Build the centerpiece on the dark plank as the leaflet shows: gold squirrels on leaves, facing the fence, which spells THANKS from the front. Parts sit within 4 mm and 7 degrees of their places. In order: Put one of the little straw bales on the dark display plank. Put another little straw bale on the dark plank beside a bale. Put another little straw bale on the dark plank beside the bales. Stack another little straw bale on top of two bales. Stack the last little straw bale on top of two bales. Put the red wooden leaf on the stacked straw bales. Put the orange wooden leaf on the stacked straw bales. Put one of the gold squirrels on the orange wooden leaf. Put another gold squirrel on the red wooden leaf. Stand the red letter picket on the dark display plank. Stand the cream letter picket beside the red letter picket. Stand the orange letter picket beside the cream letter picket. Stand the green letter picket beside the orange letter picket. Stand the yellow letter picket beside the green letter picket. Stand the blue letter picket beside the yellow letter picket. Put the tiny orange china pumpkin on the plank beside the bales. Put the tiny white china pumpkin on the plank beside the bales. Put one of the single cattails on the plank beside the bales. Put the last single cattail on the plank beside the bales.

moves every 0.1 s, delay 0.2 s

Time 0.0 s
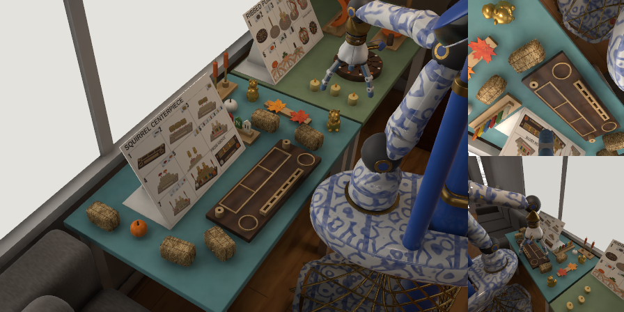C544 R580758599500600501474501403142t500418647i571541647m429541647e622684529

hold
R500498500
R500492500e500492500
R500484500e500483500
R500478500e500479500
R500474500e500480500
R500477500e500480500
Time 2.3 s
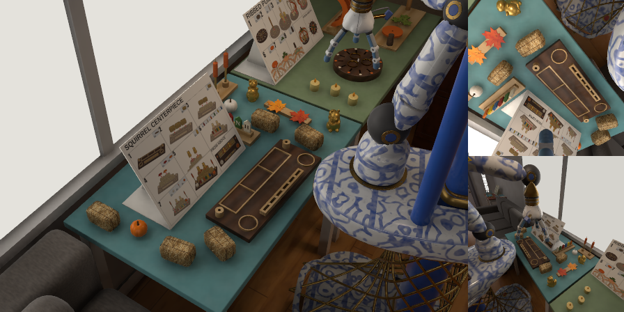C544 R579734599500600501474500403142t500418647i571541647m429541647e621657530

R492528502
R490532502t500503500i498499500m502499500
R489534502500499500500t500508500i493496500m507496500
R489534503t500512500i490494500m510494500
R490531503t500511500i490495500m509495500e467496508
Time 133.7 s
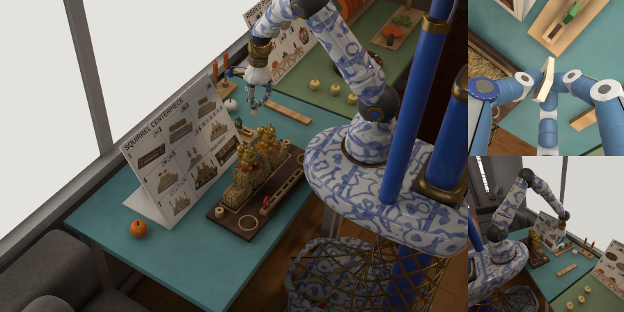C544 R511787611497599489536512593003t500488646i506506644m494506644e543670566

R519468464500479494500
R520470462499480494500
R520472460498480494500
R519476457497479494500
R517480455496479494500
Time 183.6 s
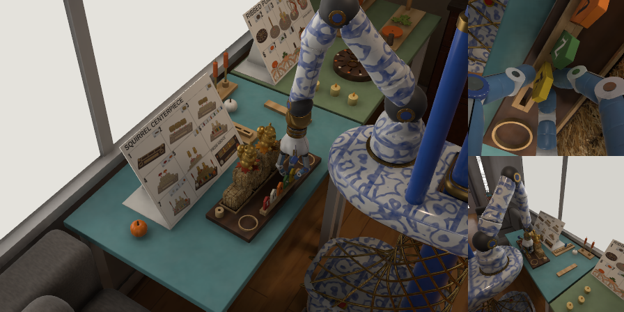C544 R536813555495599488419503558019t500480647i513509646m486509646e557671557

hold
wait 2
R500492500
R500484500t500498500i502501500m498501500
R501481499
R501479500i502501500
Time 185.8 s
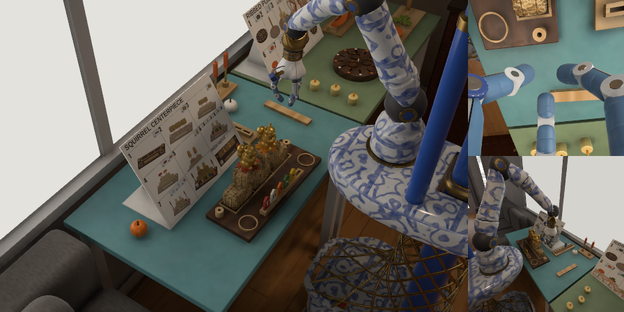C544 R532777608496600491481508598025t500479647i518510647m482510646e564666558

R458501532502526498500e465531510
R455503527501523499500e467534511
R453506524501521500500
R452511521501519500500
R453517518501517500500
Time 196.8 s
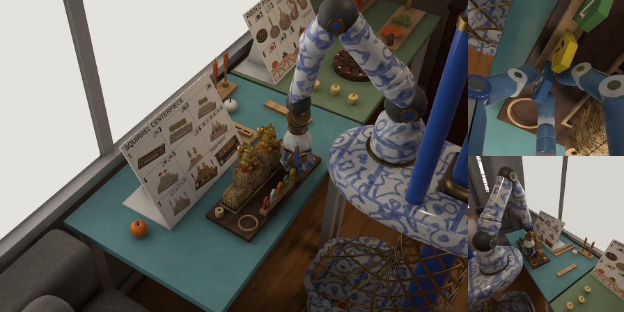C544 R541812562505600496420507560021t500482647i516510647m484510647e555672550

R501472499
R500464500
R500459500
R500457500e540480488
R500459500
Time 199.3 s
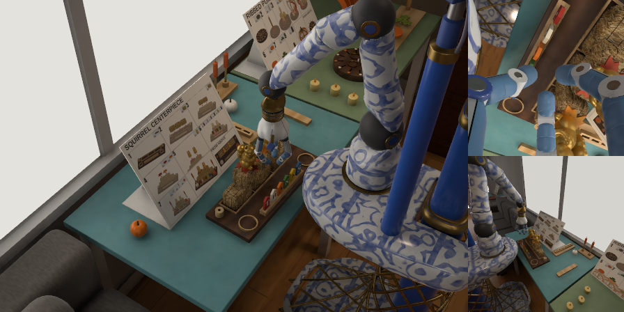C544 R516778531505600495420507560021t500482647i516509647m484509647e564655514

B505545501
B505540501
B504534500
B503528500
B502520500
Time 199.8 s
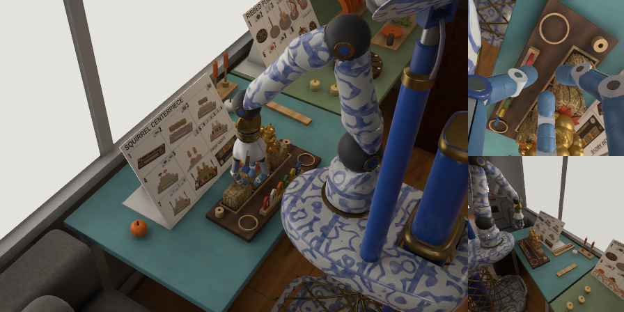C544 R501778513505600495420507560021t500482647i516509647m484509647e549655496

B501512500
hold
hold
R495495497t500499500
R487490492t500494500i505503500m495503500
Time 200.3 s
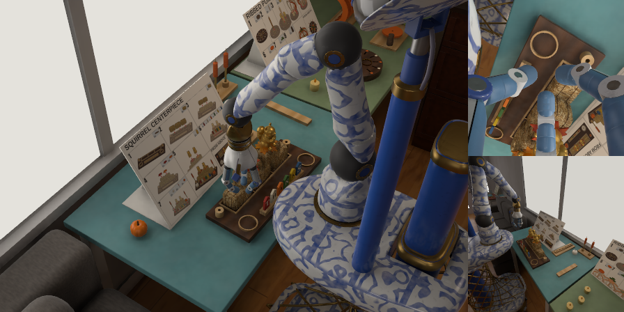C544 R498778509505600495420507560021t500482647i516509647m484509647e545655491

R475492486500498500500t500488500i510506500m490506500
R465497481501497501500t500484500i514508500m486508500
R458500479501497501500t500485500i514508500m486508500
R455500479500497502500
R453500481500497502500
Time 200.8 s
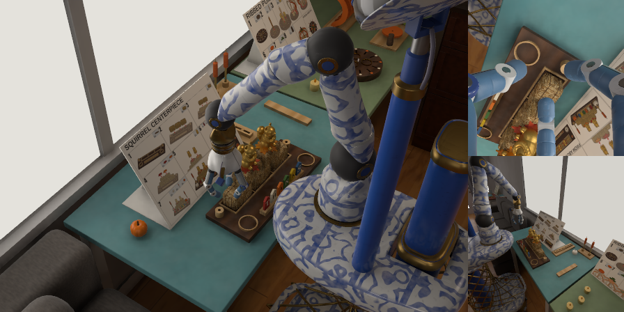C544 R482775500504600497418505557050t500466647i528516647m472517647e537658486

R452500485500497502500m498501500
R450501490501496502500
R449501495501496502500
R449502500501496503500
R450505505501496503500e466526496
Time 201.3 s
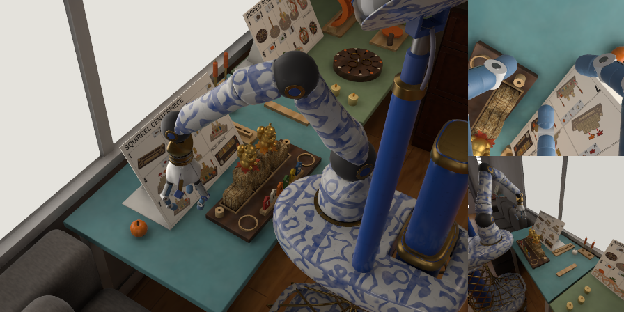C544 R455775493503600499415503552061t500462647i533520647m467519647e519667479

R451510509500496502500
R452515513500497502500
R456522515501497503500
R462529514
R470536513500499502500
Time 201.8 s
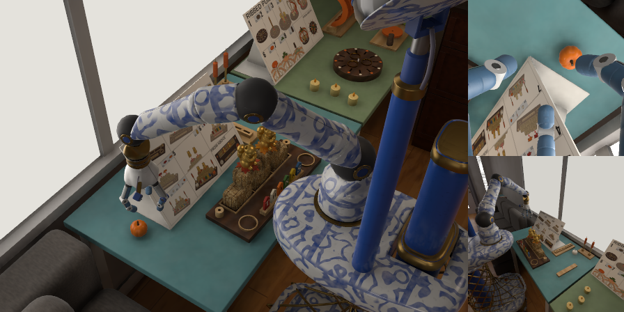C544 R427783499501600501411500546061t500461647i534520647m467519647e500685480

R477541511500499502500
R485540508
R493536506
R501529509
R506521513500499501500
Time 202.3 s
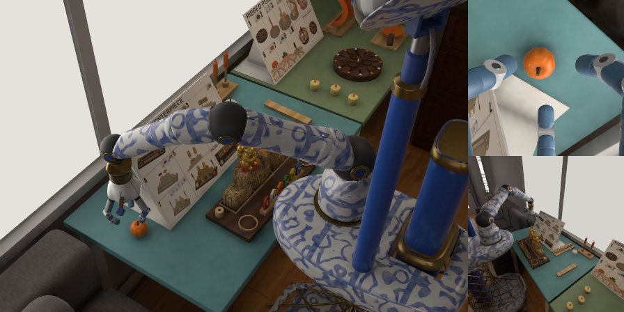C544 R417802502500600501410499544061t500461647i534520647m467519647e488703484

R508513514
R508508512
R504503507
R501501502
R500500500
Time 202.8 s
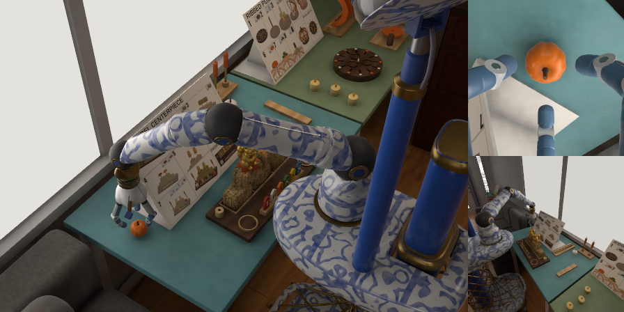C544 R421809508499600501410499544061t500461647i534520647m467519647e487704487

hold
R500500500
R500507500
R500514500
R500519501500501500500
R500521501e495515497
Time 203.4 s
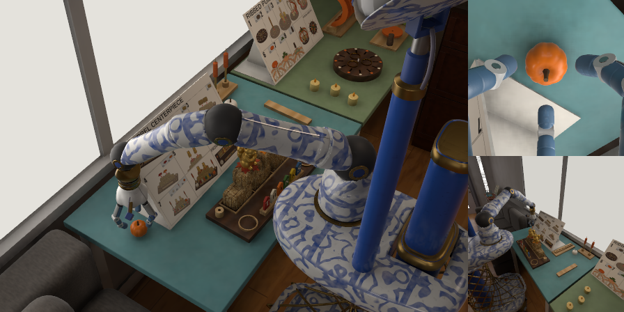C544 R421813508499600501410499544061t500461647i534520647m467519647e486706488

R500519500e496513496
R500514499e497509499
R501507500e499504501
Re500501500
hold
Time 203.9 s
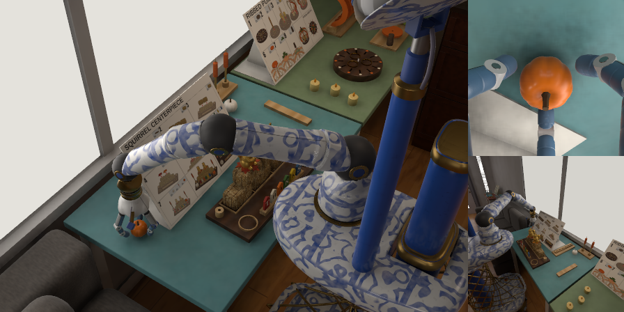C544 R421821508499600501410499544061t500461647i534520647m467519647e484712487

Rt500504500i497498500m503498500
Rt500509500i493496500m507496500
Rt500513500i489494500m511494500
Rt500512500i489494500m511494500
Rt500503500i498499500m502499500
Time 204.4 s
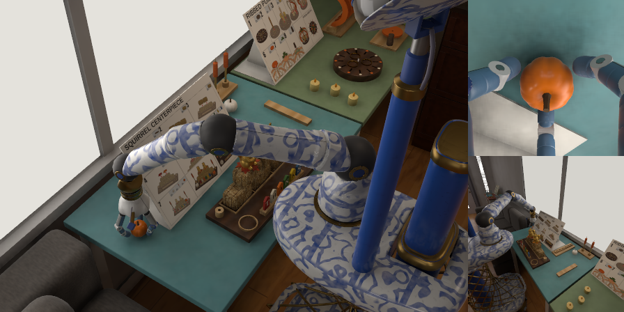C544 R421821509499600501410499544048t500469647i528516647m472516647e484712487

Rt500506497i493495497m507496497
Rt500512494i485491493m515491493
Rt500517493i479487490m521488490
hold
R500497500m519489491
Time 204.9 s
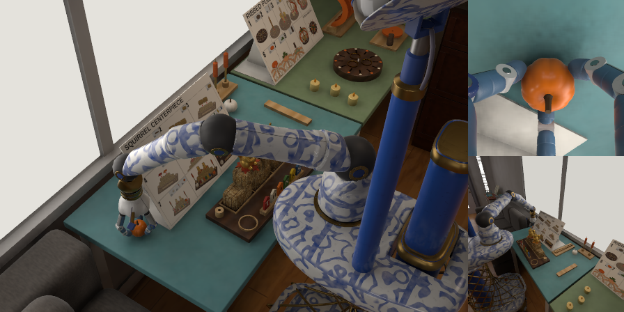C544 R421821509499600501410499544043t500472646i526516647m474515647e484712487

R500495500
R500492500
R500490500
R500491500
R500493500
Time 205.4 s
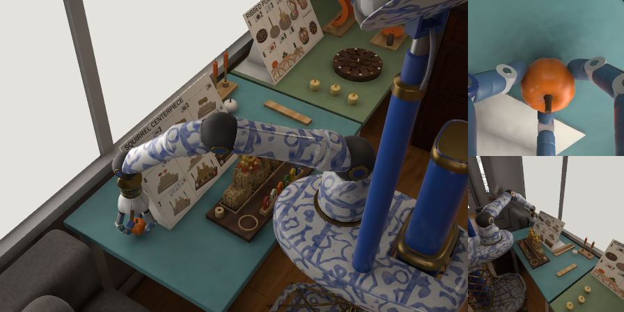C544 R420818508499600501410498544043t500472646i526515647m474515646e485710487

hold
hold
hold
R497496495
R493492489
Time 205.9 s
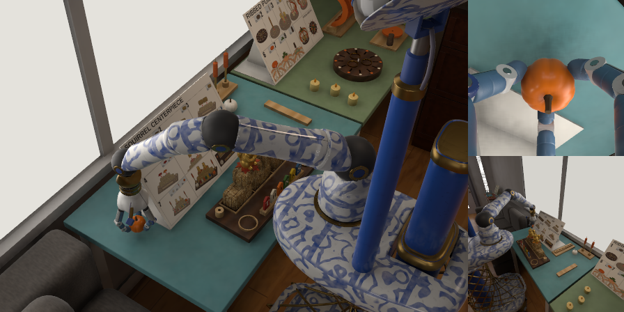C544 R420816508499600501410499544043t500472646i526515647m474515646e485709487

R492486486501500500500
R494480487
R499472490501499499500
R506466492502499498500
R514461492504498498500
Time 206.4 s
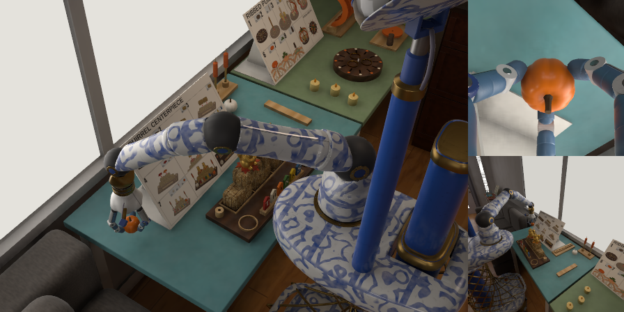C544 R418807502500600503410498544043t500472646i526515647m474515646e487706483

R522459491505498497500
R530461493505498496500
R535464496504498496500
R540469502
R543473509501500498500
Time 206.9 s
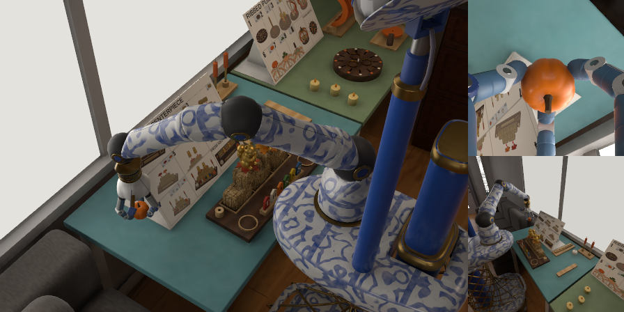C544 R433784499504599510409499541043t500472647i526515647m474515646e499687476

R544476515t500515494m519490492
R543479519498501499500
R544482523497502500500e531472513
R544484525497501500500e532475514
R544486525497501500500
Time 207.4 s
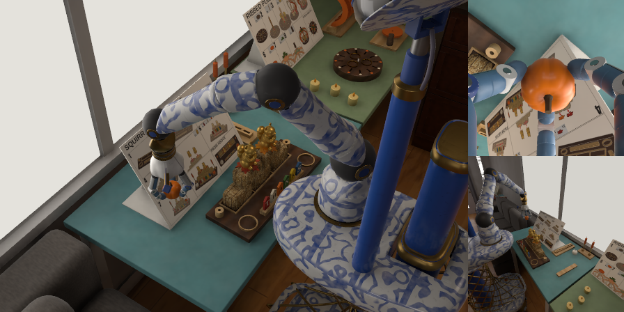C544 R457773508503600507409500542043t500472646i526515647m475515646e518668480

R544487526497501500500
R544488526498501500500
R545489525499501500500
R545491525
R545492525
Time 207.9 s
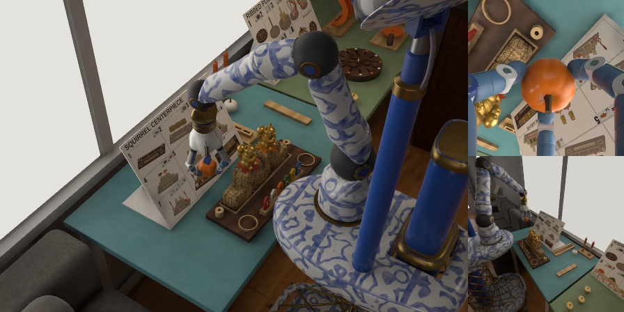C544 R479767521501600503410500543043t500472646i526515647m475515646e538657490

R546494525
R546495525
R545498526499501499500
R544501527
R543503529499501498500
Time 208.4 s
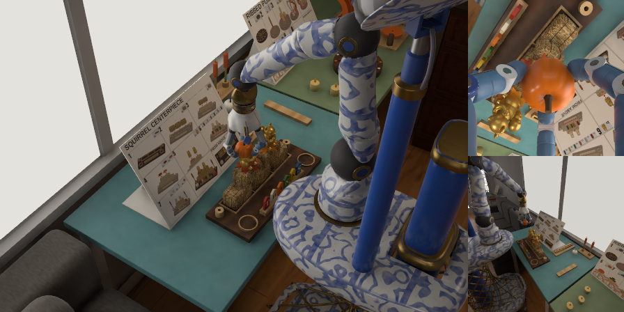C544 R504764534501600502410500544043t500472646i526515647m475515646e559653499

R542506530498501498500
R540510531497501498500
R539513533497501498500
R537517534498501498500e455505504
R535521534498501499500
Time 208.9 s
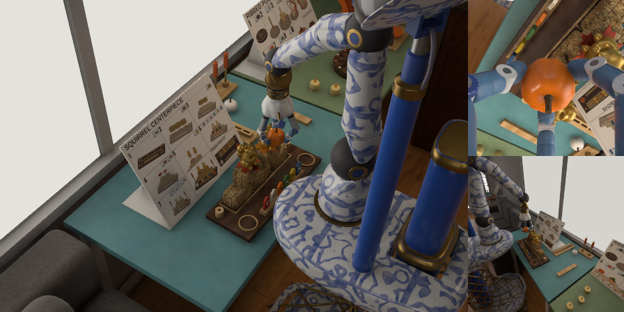C544 R527768551503600496411504545043t500472646i526515647m475515646e559653501

R532524533
R530528533501500500500
R527533531503499501500
R524537528504499501500
R520540524504499501500
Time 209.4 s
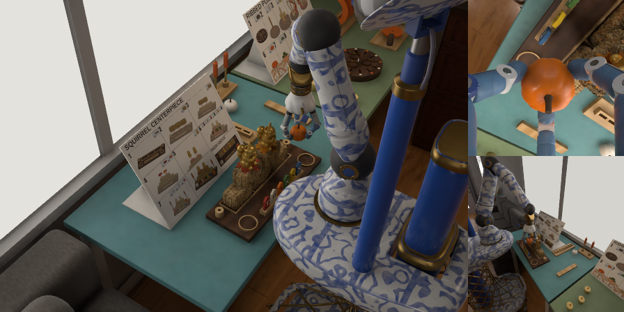C544 R544783568503600495411505545043t500472646i526515647m475515646e535661516

R516543520505499502500
R512543514
R508540509503500501500
R503531505
R501520502
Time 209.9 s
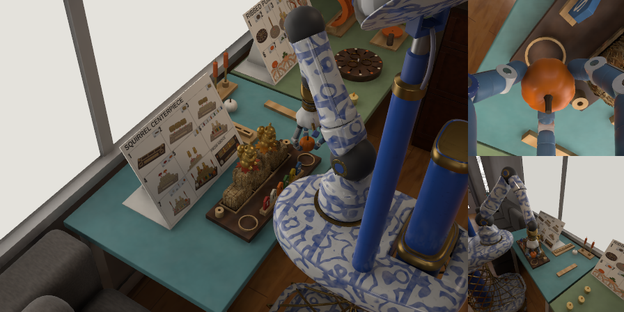C544 R552806578502600500410501544043t500472646i526515647m475515646e534673540

R501509500
Ri479489490m519491492
R500500500
hold
R500501500
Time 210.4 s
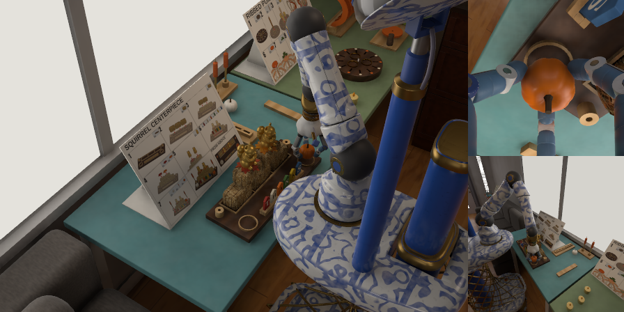C544 R552811578501600501410501544043t500472646i526516646m475515646e535676544

R500507499
R499513499e502508510
R499512499500500501500e502508509
R500508500e502505507
R500505500
